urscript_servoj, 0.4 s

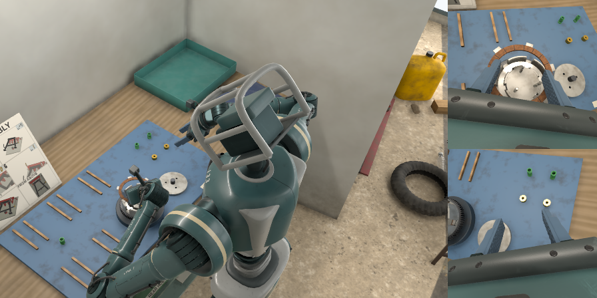R joints 25 72 -41 125 50 -50 -152, 456 -263 999, 60 27 -75, 41 -91 0, 64. L joints 35 28 -66 126 7 -80 -127, 426 17 987, 69 -30 -66, -40 -92 0, 70. Torso joints 491. Base. Camera -285 737 2233, 34 -61 -72, -82 -56 9
servoj([0.4352, 1.2630, -0.7160, 2.1885, 0.8775, -0.8700, -2.6475]) # right
rq_move(107) # right
servoj([0.6106, 0.4970, -1.1595, 2.2052, 0.1146, -1.3884, -2.2119]) # left
rq_move(93) # left
set_torso([0.491])
set_base([0.000, 0.000, 0.0000])

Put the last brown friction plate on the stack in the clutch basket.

servoj([0.4344, 1.2637, -0.7159, 2.1881, 0.8781, -0.8683, -2.6479]) # right
servoj([0.6047, 0.4700, -1.1781, 2.2049, 0.0919, -1.3987, -2.2022]) # left
rq_move(86) # left
